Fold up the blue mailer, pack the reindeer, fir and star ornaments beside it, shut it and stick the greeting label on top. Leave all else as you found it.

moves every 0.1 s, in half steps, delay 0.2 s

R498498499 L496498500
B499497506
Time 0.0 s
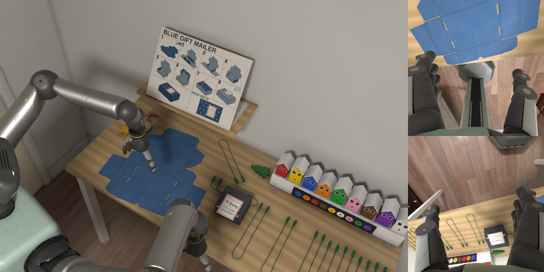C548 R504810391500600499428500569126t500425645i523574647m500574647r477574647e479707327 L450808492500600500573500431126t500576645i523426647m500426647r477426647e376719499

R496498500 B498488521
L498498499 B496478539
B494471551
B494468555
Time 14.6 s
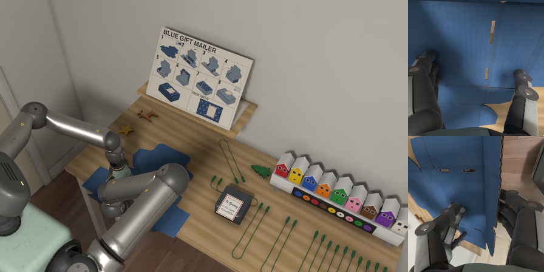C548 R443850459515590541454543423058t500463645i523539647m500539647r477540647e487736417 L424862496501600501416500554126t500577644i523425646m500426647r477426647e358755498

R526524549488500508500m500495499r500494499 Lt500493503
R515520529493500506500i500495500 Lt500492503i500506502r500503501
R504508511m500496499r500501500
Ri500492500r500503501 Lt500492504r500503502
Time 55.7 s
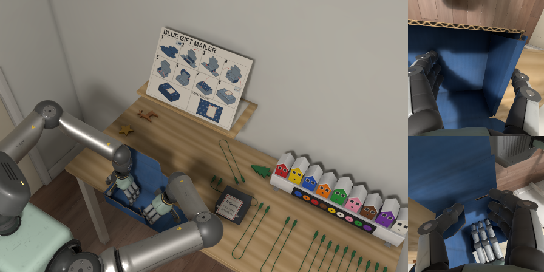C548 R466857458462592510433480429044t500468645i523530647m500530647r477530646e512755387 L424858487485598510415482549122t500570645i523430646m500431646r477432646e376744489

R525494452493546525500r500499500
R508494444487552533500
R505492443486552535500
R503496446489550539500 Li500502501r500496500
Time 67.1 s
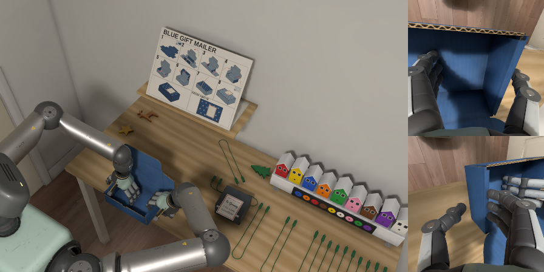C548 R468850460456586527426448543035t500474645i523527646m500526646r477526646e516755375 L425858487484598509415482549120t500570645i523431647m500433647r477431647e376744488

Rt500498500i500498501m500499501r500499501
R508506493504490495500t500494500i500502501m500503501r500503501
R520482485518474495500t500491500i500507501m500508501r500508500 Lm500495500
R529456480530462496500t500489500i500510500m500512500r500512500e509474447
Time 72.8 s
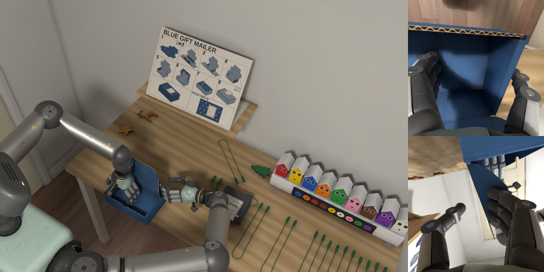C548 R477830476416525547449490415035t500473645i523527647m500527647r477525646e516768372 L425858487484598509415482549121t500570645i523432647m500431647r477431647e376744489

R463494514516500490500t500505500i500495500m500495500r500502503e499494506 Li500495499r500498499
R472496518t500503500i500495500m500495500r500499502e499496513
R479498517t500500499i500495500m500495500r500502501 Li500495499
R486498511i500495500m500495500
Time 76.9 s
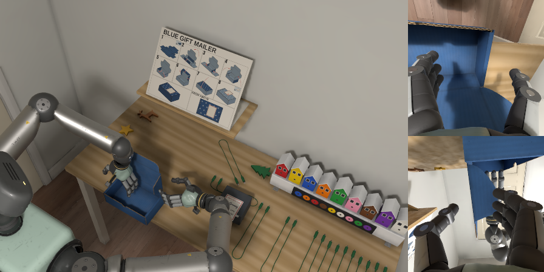C548 R479830472417525550449500414059t500460645i523536647m500536647r477538647e517767367 L424840486479597512416476548121t500570645i523430647m500431647r477432646e375731485

Rt500487500i500512500m500512500r500512500
Rt500490500i500512500m500512500r500512500
Rt500487500i500512500m500512500r500512500 L496500498
R494498499t500487500i500512500m500512500r500511500 L495500497
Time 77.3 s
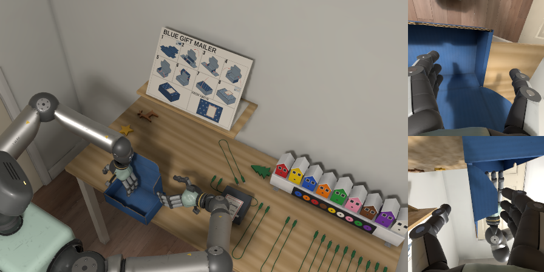C548 R479830472417526550448500414091t500444645i523553647m500553647r477554647e517767367 L424839487479597512416475548121t500570645i523431647m500432647r477431646e375731485

Rt500491500
Rt500494500
Rt500498500i500502500
Rt500501500
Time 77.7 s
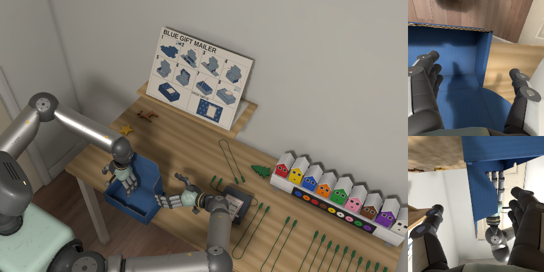C548 R478830472417526550448500414119t500430645i523567647m500567647r477568647e517767367 L424839486479597512416475548121t500570645i523431647m500432647r477431646e375731485

R500498491491502496500t500501500 L489498506497506492500t500497500i500503500m500503500r500504500
R502500477469508486500 L471494515488518473500t500494500i500506500m500507500r500507500
R499498464453516478500e505434471 L454490523481526456500t500491500i500509500m500510500r500510500
R492498461446520475500e504444469 L446488526477530450500t500490500i500510500m500511500r500510500
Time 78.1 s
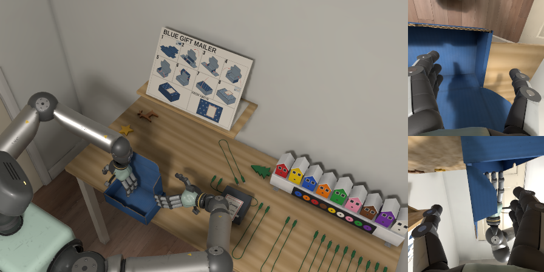C548 R479830471418528550448498415121t500430645i523569647m500568647r477569647e518765366 L424839487481597512416477550120t500570645i523432647m500432647r477432647e373731486

R485502462445524477500 L448486527478532448500t500492500i500511500m500511500r500511500
R478504468447530482500 L453486529477534445500t500494500i500511500m500511500r500511500
R468506470450536484500 L454490532478536443500t500494500i500511500m500511500r500512500e319556500
R459506474452540484500 L455490534480536442500t500494499i500511500m500511500r500512500e347558484
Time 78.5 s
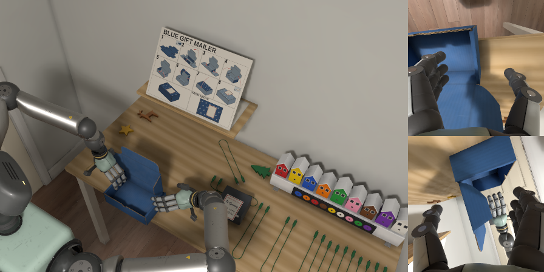C548 R478831464432558545434477428121t500429645i523569647m500568647r477569647e518753359 L414837493516599497428514568097t500559645i523444647m500445647r477444647e334733498

R456506475452542484500 L458488538485536442500t500492499i500511500m500511500r500511500
R456506475451540486500 L470488541498534442500t500491499i500505500m500505500r500505500
R458506481452542484500 L483488547510530441500t500491500i500505500m500505500r500504500e436562477
R460506490456544482500 L494486550521528441500t500490500
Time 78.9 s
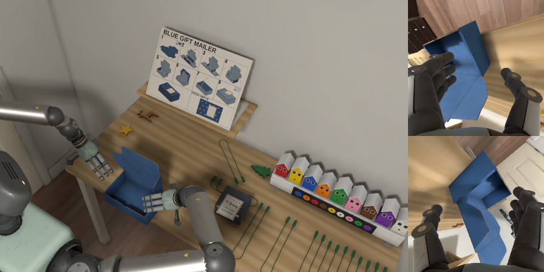C548 R471833457452580536414466462121t500429645i523569647m500568647r477569647e517746361 L405835500551582475461548579077t500553645i523457647m500458647r477458647e300745496

R462506502461544475500 L502486554527524442500t500500501i500502500m500502500
R464506516466544469500e440450633 L510486555528522440500t500493499i500506499m500506499r500506499
R465506528469544463500 L519490564527522442500t500498500i500501500m500501500r500501500
R466506535470544460500 L536496579523518451500t500496500
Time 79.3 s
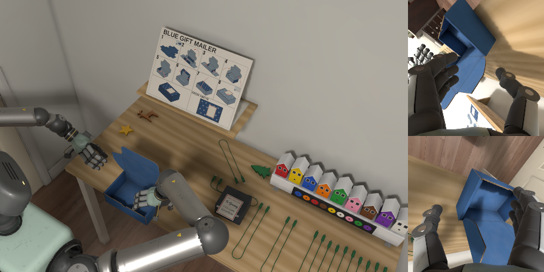C548 R463834455474595520404473503121t500429645i523569647m500568647r477569647e512738378 L404832511576558470501546589065t500544645i523461647m500462647r477461647e289756492

R468510536472542461500 L555502581519516460500t500497500m500498500
R473518534473540463500e371494630 L572504564512520470500
R478530527479534468500e380510605 L576502535506526483500m500499500
R488550516489518482500e424532568 L572498498503530493500
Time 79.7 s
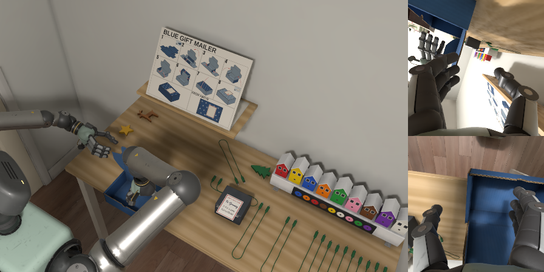C548 R456836463507600500407506537121t500429645i523569647m500568647r477569647e491730410 L412831528588532465528524593060t500541645i523462647m500463646r477463646e300767497

R497562505496506494500 L552496478501526498500
R504562502 L527494480500514500500
R502552501 L506496492
R496538500502498501500
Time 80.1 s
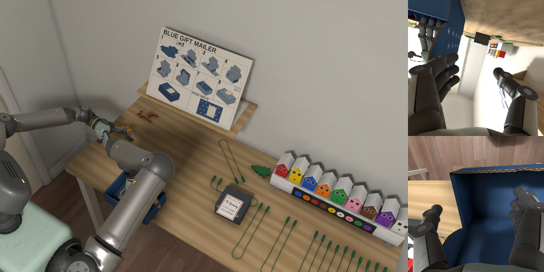C548 R453844467521597487417524550121t500429645i523569647m500568647r477569647e474735426 L425831531582526449547519586060t500540645i523462647m500463646r477463646e322774501

R496528500e504532506
R498526499
R501526498
R500528500m500501500
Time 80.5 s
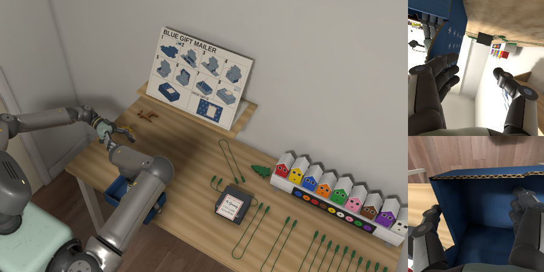C548 R453855468521597488417524550121t500429645i523569647m500568647r477569647e474743428 L426831529580525446550519584060t500540645i523462647m500463646r477463646e323775501

R500534500
Rm500502499r500501499 L502502501
R501532498m500503499r500502499
Rm500504499r500503499
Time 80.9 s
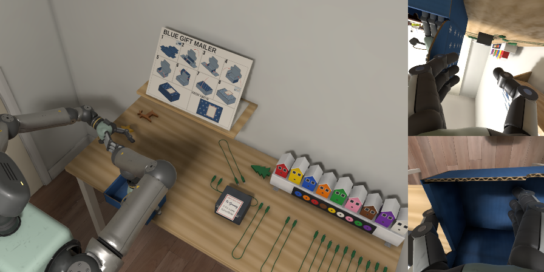C548 R453857468518598490416520550119t500429645i523567647m500566647r477567647e476745427 L427831528580526447550519584060t500540645i523462647m500463646r477463646e324775501

hold
Ri500503500m500505499r500504499
Rm500506499
Ri500504500r500505499 L503498503
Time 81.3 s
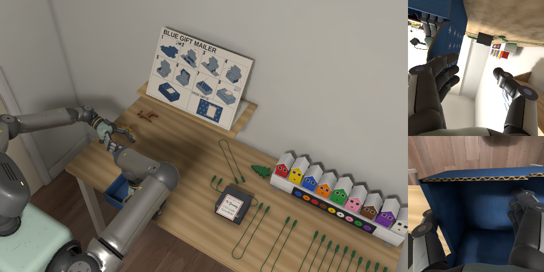C548 R453858468515598491415518549119t500429645i523567647m500566647r477566647e478745426 L427831528580526446550519584060t500540645i523462647m500463646r477463646e324775501

Ri500504499m500507499
hold
Ri500505499m500508498r500499500
hold
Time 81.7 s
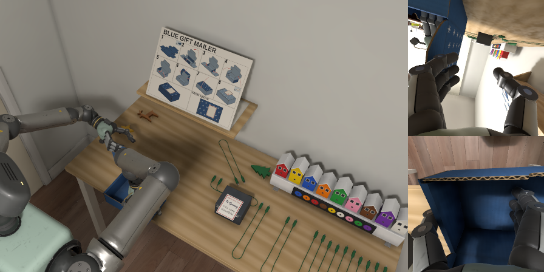C548 R453858468515598491415517549119t500429645i523567647m500566647r477571646e478745426 L427831529580526446550519584060t500540645i523462647m500463646r477463646e325775501

Rm500509498 L500500500t500499500i500501500m500501500r500501500
Ri500506499 L492500483t500495500i500505500m500504500r500504500
Rm500510498 L483498461t500492500m500505500r500505500
Ri500506498 L474496451t500495500i500505500m500505500r500505500
Rm500510497 L474498451501500498500t500495500i500505500m500505500r500505500
Ri500506498 L481502451t500495500i500505500m500505500r500505500
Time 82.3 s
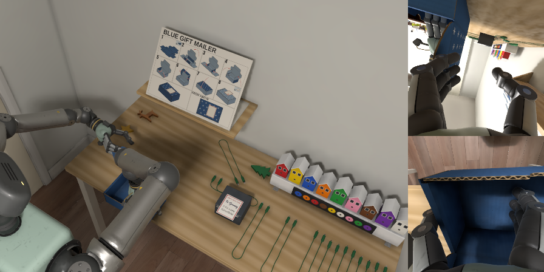C548 R453858468515598491415517549119t500429645i523568647m500567647r477569646e478745426 L425831525580526447550519584054t500537645i523465647m500465646r477465647e320773501

Ri500499500m500511497 L490500449t500498500i500501500m500501500r500501500
Ri500497501m500512497 L501498450503500497500t500491498i500503499m500504499r500504499
Ri500496501m500513497 L508496453509500495500t500483495i500507498m500508498r500509498
Rm500514497 L510498469507500494500t500483495m500508498
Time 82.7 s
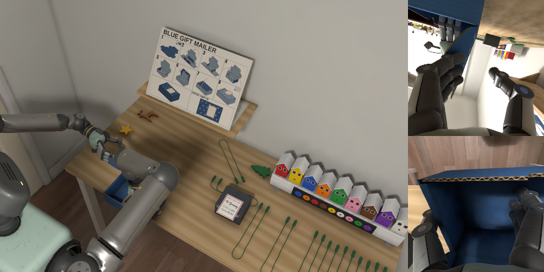C548 R453858468515598491415518549118t500429645i523573645m500566647r477569646e478745426 L421831514581526447550518585044t500532645i523474646m500470647r477470647e310770500

L508500484503500497500t500504501i500496501m500497501r500497501
Rm500515496 Li500492502m500493503r500492503
Rt500501500m500516496 Li500490502m500491503r500490503
Rm500516495 Li500492502m500491503r500490504
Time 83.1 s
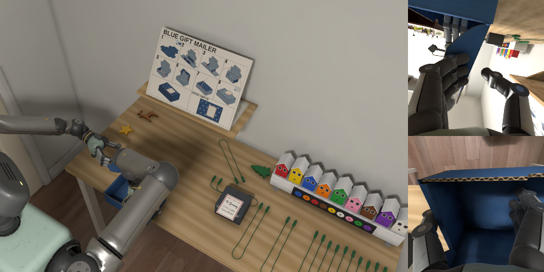C548 R453858468516598491415518549119t500429645i523569646m500566647r477569646e478745426 L422830508582525448551512585022t500519642i523479645m500479644r477480644e307768499

Rt500501499m500517495 Li500493502m500491503r500489503
Lr500489503
Rm500518494 Li500494501m500492502
Rt500499500 Lm500492501r500489502
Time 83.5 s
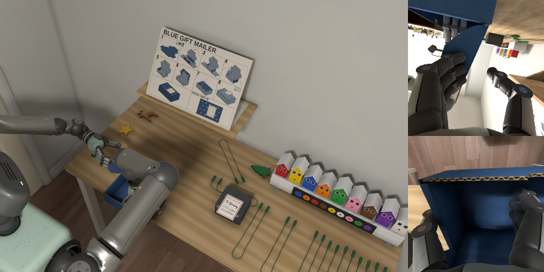C548 R453858468516598491415518549118t500430645i523569646m500566647r477569646e478745426 L422830508582526448550512586037t500529644i523473647m500474646r477476646e307768499

Rm500519493 Lm500492501
Li500496500m500492501r500489502
Rm500520493 Li500497500m500492501r500488502
Li500498500
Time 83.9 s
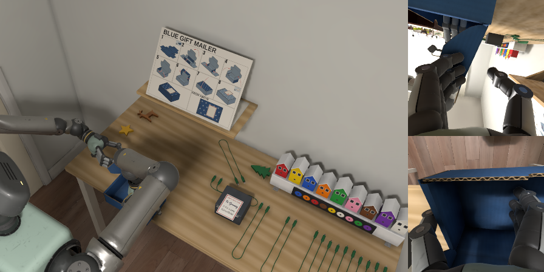C548 R453858468516598491415518549118t500430644i523569646m500566647r477569646e478745426 L422830508582526448550512586039t500529644i523471647m500473647r477474646e307768499

L507500494499500502500r500488502
Rm500520493 L507502510497500503500i500499500r500488502
Ri500499501m500521493 L503504521494502504500i500501500r500488502
L503504517
Ri500498501m500521493 Li500502500m500497500
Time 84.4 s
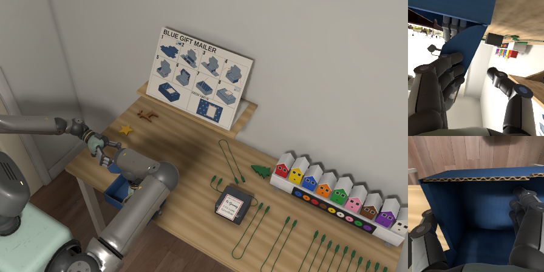C548 R453858468516598491415518549120t500429645i523570646m500567647r477569646e478745426 L422830510582526448550513585042t500529644i523469647m500470647r477471647e308769499

Ri500497501 Li500502500m500499500r500498501
Ri500497501 Lm500501499r500499500
Ri500499500 L502502496t500499500i500503499m500502499r500501499
L505502485506498496500t500496501i500506500m500506500r500506499
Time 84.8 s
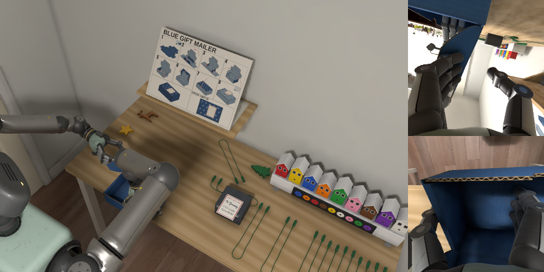C548 R454858468516598491415518549121t500429645i523569647m500569647r477569646e479745426 L422831511581525447551516585045t500529644i523471647m500467647r477465648e310769499

Ri500502500m500507496 L507502470515498492500m500505500r500506499
Ri500504500m500488504r500501500 L513498462521498488500t500496500i500505500m500505500r500505500
Ri500506500m500483506r500502500 L521498464523500489500t500495500i500505500m500504500r500503501e497486501
Rr500503500 L527498466519500491500t500494500i500505500m500503501r500500503e505488503
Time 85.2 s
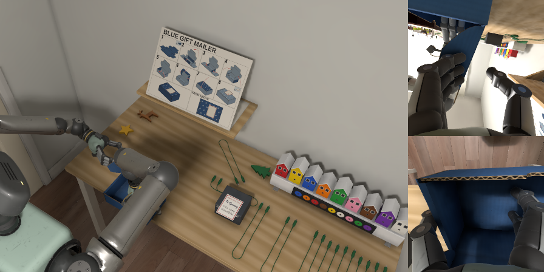C548 R453858469515598491415518549126t500429645i523564647m500586641r477567647e478745426 L422831509582525449550510586036t500527645i523475647m500474646r477474645e307769499

Rt500502501i500509499m500493502r500504500 L531496472514500493500i500505500m500502501r500497504e512494503
Rm500497501r500505499 L533496476t500495500i500505500m500503501r500494506
Ri500510498r500506499 L534496478t500495500i500505500m500504500r500493507
Ri500510498 L523500489t500499500i500505500m500505500r500494503
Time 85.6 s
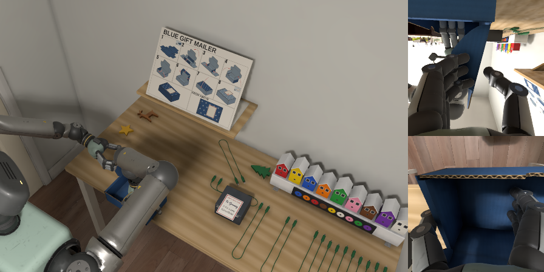C548 R453858469515598491415518550124t500428644i523564647m500570646r477566647e478745426 L424830505584526453550494586025t500522645i523481647m500479646r477492639e306767499

Ri500510498r500504499 L511500496i500505500m500505500
Rm500499500 L503500497i500506500m500505500
Rt500499500 Li500506500m500505500
Ri500510498m500499500 L503502497i500506500m500505500
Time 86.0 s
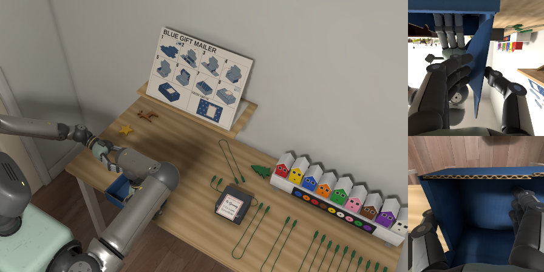C548 R454858469515598491416518551122t500430645i523567647m500570647r477569647e478745426 L429830502584526453551493586020t500522646i523486647m500484647r477481646e308767499

Li500506500m500501500
Ri500511498 L506500496t500492498i500502499m500503499r500503500
Rt500501500i500512497r500499500 L510500498t500483494i500505497m500507497r500508498
Rr500498500 L512500499t500475489i500509494m500511495r500512496
